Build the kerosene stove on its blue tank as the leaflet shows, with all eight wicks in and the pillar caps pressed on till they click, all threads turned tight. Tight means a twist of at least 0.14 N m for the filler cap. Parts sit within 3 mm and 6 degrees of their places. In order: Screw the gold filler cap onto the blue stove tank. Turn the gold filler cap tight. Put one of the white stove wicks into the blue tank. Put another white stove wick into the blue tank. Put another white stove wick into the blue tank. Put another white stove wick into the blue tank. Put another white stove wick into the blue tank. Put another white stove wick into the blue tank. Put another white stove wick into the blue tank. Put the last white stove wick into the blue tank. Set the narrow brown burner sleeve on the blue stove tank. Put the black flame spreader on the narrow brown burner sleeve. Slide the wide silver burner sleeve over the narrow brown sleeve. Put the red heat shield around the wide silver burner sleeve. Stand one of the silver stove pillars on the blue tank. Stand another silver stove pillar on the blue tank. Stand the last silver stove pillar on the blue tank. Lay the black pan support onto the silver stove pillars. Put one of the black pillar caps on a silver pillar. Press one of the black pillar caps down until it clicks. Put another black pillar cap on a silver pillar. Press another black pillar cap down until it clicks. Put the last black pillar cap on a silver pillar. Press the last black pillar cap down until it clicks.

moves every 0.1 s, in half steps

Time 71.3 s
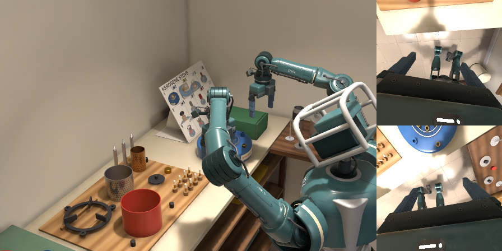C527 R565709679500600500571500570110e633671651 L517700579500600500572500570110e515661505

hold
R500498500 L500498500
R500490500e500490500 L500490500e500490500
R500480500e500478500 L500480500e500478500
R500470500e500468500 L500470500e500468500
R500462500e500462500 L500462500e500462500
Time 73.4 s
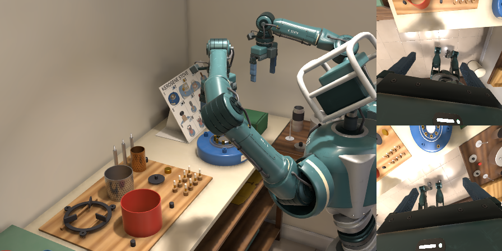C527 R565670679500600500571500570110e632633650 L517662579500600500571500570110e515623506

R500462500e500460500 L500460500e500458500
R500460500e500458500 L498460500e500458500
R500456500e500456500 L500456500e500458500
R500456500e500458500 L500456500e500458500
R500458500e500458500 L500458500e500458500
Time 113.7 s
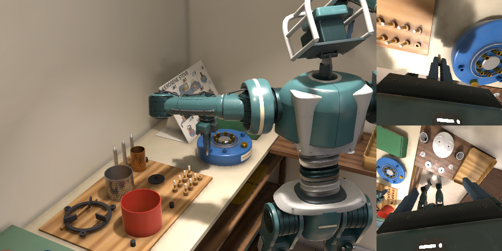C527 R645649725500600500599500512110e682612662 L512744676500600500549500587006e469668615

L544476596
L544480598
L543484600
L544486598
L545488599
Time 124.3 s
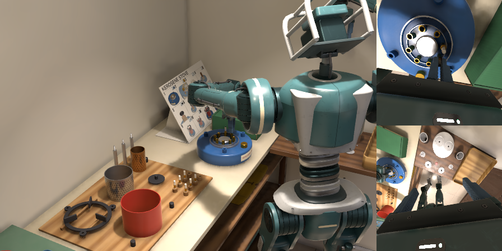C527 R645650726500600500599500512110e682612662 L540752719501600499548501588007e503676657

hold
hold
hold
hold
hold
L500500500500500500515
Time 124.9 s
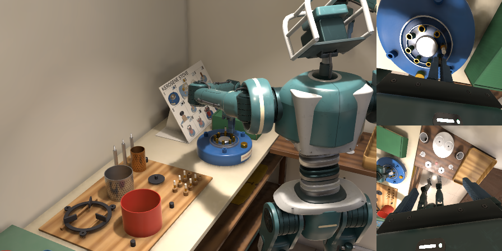C527 R645649725500600500599500512110e682611662 L540751719501600500548500588007e503676657

hold
L500500500
hold
L500496500
L500480500
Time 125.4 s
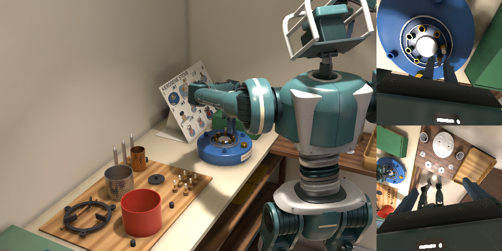C527 R645649725500600500599500512110e682611662 L540751719501600499548500588022e503676657

L498464498
L493460484
L482464468e462474478
L468476445e443474460
L456490424
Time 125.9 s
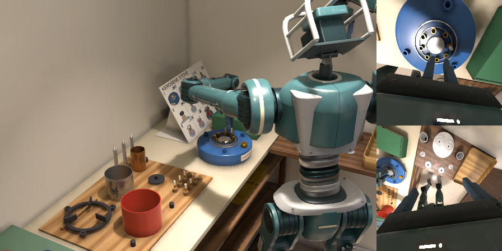C527 R645649725500600500599500512110e682612662 L537743714501600500548500588022e494670652

L450502414
L447508410
L449514410
L449516410
L451518411
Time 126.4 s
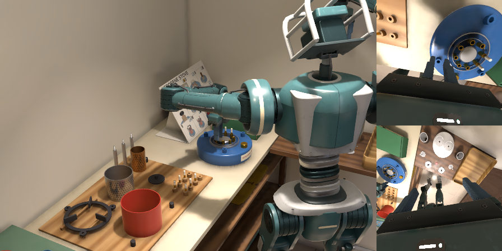C527 R645649725500600500599500512110e682612662 L523744691501600500548500588022e477670631

L449520410
L449520410500502502500
L449520410
L450522413
L450524413
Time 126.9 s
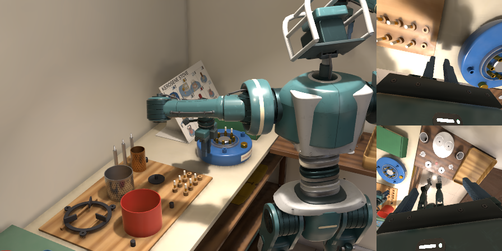C527 R645649725500600500599500512110e682612662 L508749665500600501549500587022e468668607

L450528413
L455530420
L467536442
L480540465
L491538486
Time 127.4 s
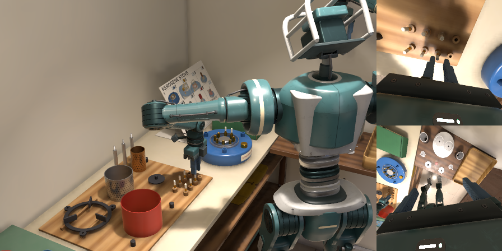C527 R645649725500600500599500512110e682612662 L498758647500600500549500587022e466666591

L497532495
L500520500
L500510500
L500504500
L500502500
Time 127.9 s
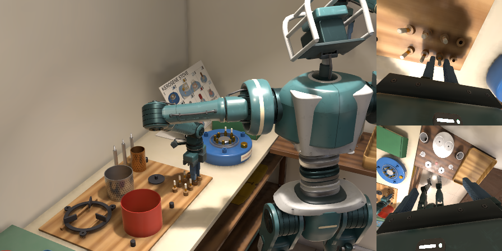C527 R645649725500600500599500512110e682612662 L497763647500600500549500587022e466667592

hold
hold
hold
L500500500500500500485
hold
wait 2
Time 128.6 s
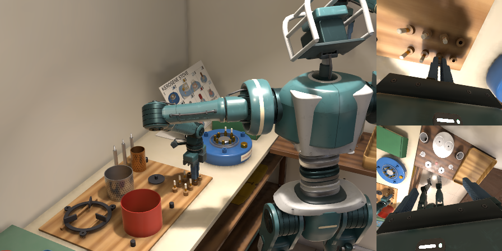C527 R645649725500600500599500512110e682612662 L497763647500600500548500587007e466667593

hold
hold
L500490500
L500472500
L504454509
L509442524
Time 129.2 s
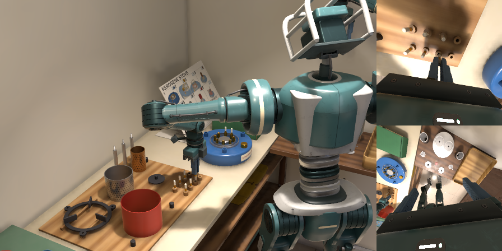C527 R645649725500600500599500512110e682612662 L498756648500600500549500587007e466666590

L517438548
L528444575e500502561
L534456596e506506591
L536466607e512504602
L538476604
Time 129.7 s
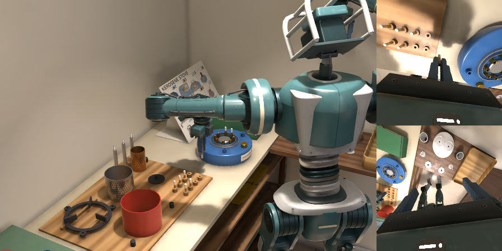C527 R645649725500600500599500512110e682612662 L506744670500600500549500587007e467666607

L540478606500498500500
L540480608
L540484608
L540488608
L540490608e558504589
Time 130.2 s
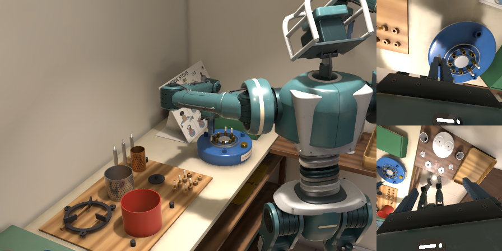C527 R645649725500600500599500512110e682612662 L516740696500600499548501588007e478668634

L538494606e566500589
L538500606
L530508586
L518518555
L507520528
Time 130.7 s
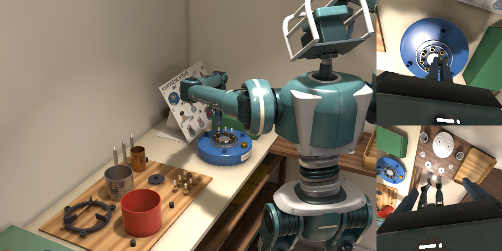C527 R645649725500600500599500512110e682612662 L525742720500600499548501588007e495670653

L503514515
hold
L500502502
hold
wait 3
L498504500
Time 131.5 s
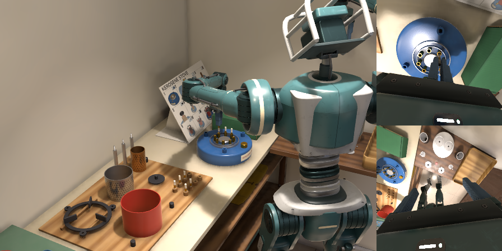C527 R645649725500600500599500512110e682612662 L525743722500600500548500588007e497672654

L498508502
L498514502
L500518500
L502522500
L502524500
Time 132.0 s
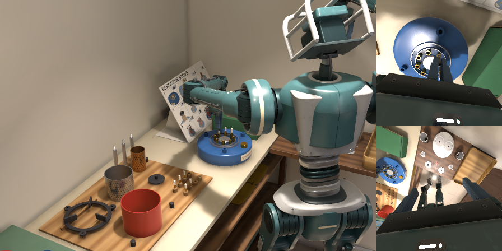C527 R645649725500600500599500512110e682612662 L525747722500600500548500588007e498673654

L500526500
L500520500
L500512500
L500508500
hold
